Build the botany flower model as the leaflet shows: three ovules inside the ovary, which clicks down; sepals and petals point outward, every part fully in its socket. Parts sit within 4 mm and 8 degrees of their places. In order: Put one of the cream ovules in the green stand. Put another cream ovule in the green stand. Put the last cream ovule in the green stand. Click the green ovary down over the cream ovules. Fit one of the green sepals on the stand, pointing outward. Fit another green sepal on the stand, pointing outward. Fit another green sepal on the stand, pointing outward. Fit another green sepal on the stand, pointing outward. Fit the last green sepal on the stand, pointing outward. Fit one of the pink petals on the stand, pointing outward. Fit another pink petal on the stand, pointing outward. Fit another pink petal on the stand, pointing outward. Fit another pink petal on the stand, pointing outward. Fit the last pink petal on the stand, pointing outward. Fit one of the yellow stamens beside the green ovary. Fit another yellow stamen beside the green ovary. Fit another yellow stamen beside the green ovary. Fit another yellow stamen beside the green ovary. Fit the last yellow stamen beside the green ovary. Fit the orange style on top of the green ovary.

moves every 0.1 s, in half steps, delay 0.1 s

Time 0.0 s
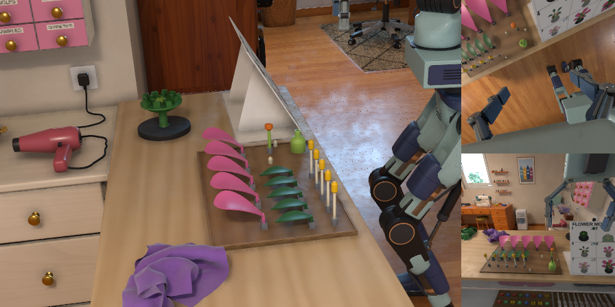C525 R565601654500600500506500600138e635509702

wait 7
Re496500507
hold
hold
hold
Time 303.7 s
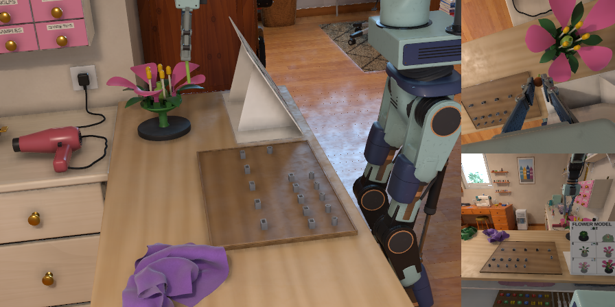C525 R462615667489599499490500599020e555515662

R422468592
R426486594
R435506587
R453530562
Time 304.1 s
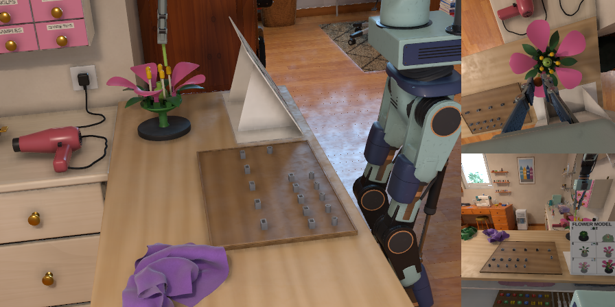C525 R445610690489599499490500599020e539529677

R470546539
R486546518
R495538507
R500524500
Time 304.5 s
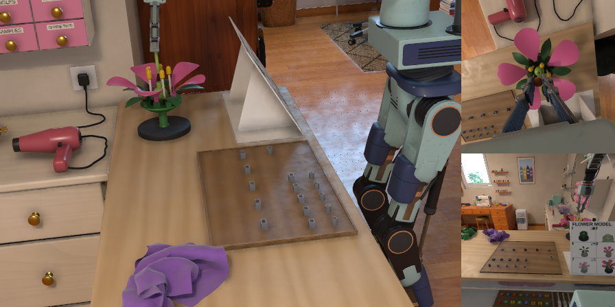C525 R440619695488599499490500599020e535535680

R501514498
R501508498
R500508500
R500506500
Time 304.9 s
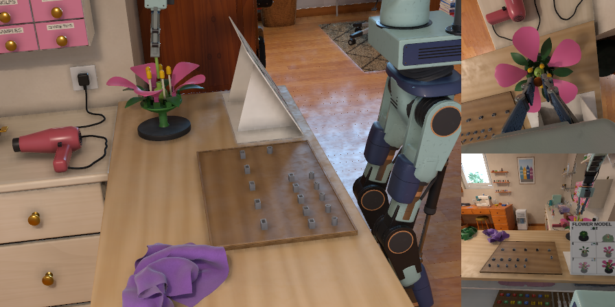C525 R441622695488599499490500599020e534536680

R500504500
hold
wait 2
R500502500
R500506500
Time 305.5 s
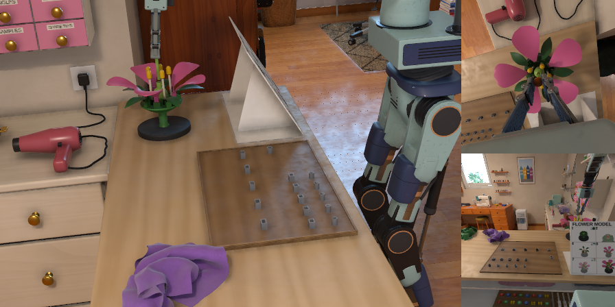C525 R441622695488599499490500599020e534536680

R500510500
R500510500
R500510500
R500510500
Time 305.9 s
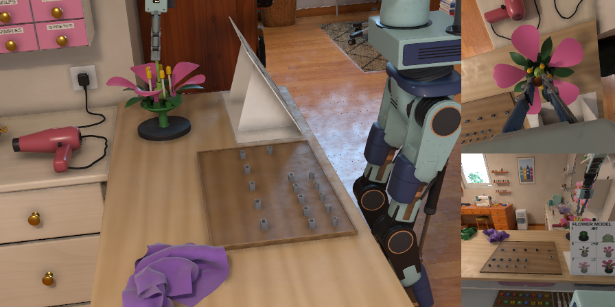C525 R441624695488599499490500599020e534537680

R500510500
R500510500
R500508500
R500508500
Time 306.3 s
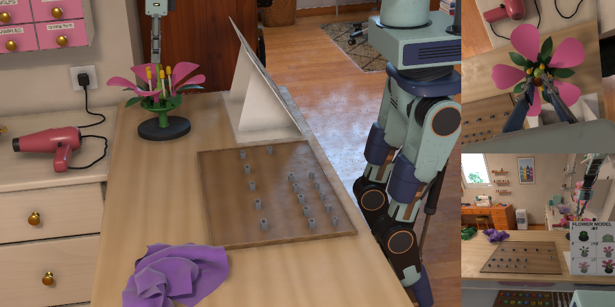C525 R440626695488599499490500599020e534537680

R500510500
R500510500
R500508500
hold
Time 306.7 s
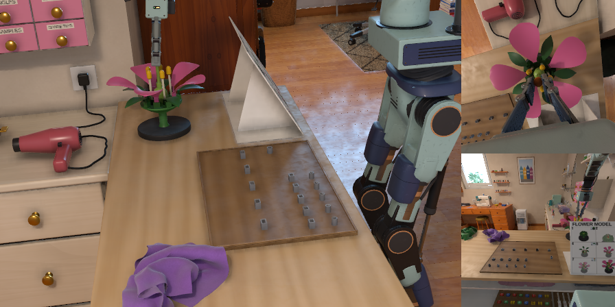C525 R440628695488599499490500599020e533538680

hold
R500502500500500500510
R500502500500500500509
hold
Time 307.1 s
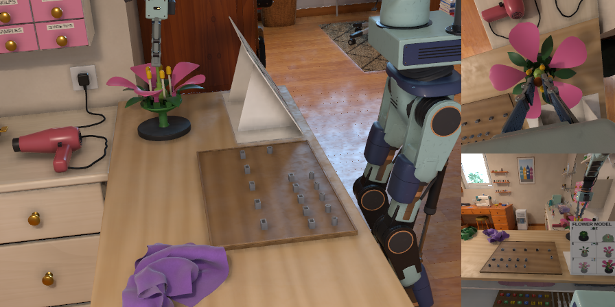C525 R440629695488599499490500599021e533538680

hold
R501490498
R500472500
R506448501
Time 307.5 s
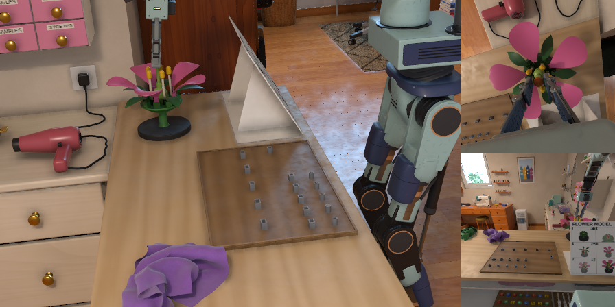C525 R440628695488599499490500599029e533538680

R516428503501500498500
R535418505501500494540e527456492
R556418507501500492540e536444488
R567426508500500489540e540442489
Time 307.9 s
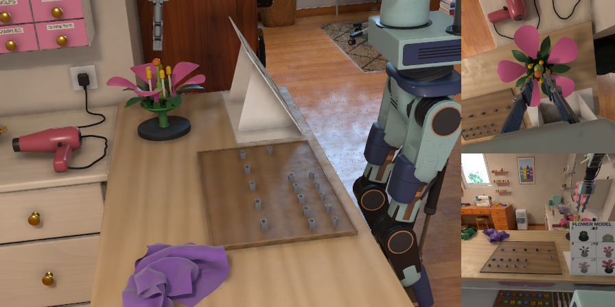C525 R444614695489599499490500599031e537531679

R568434508501500487540e537450495
R560448507501500487540
R552462506500500489540
R541478505501500492529
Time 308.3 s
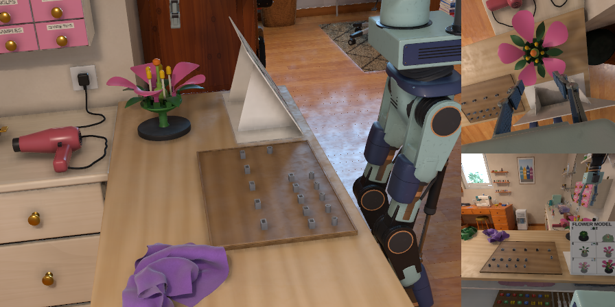C525 R458600697496600500490500599081e546519677

R529494504
R517504501
hold
hold
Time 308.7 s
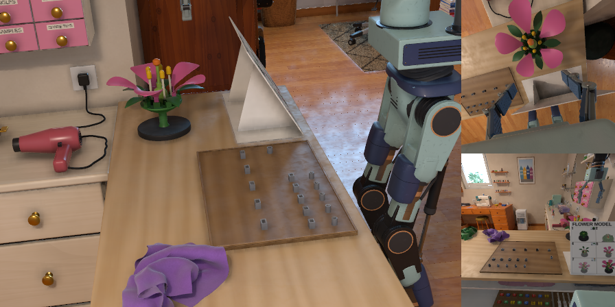C525 R465597698499600500490500599110e550515677

hold
hold
hold
hold
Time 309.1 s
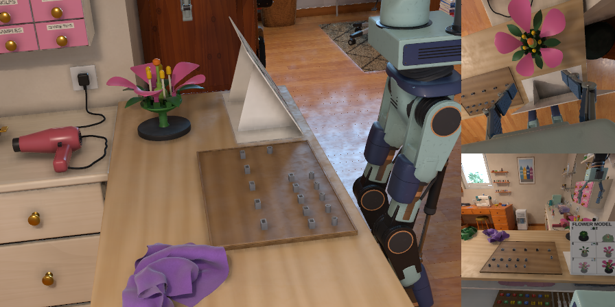C525 R465597698500600500490500599110e550515677

hold
hold
hold
hold
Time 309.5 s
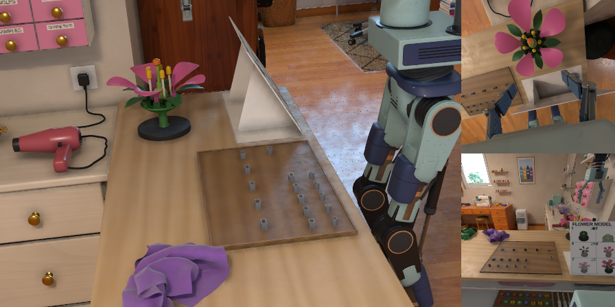C525 R465597698500600500490500599110e550515677

hold
hold
hold
hold
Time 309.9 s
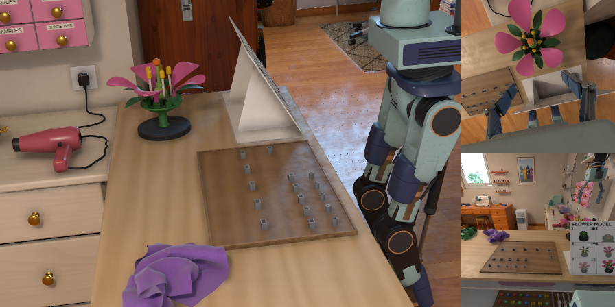C525 R465597698500600500490500599110e550515677

done
